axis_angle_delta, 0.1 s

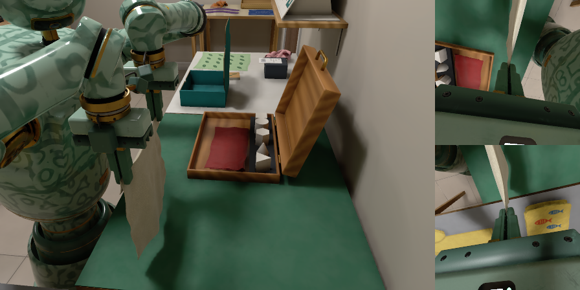R 369 -272 1031, 0 -2 -100, 100 0 0, 2. L 366 -49 1029, 0 0 -100, -100 1 0, 2. Base. Camera 571 -647 1360, -9 82 -56, 100 10 -1

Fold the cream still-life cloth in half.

right position: 0.3 0.0 -0.5; rotation: -0.38 0.01 0.92 0.1; gripper: 0.1
left position: 0.3 0.0 -0.5; rotation: 0.73 -0.46 -0.50 0.2; gripper: 0.0
base: 0.0 0.0 0.0
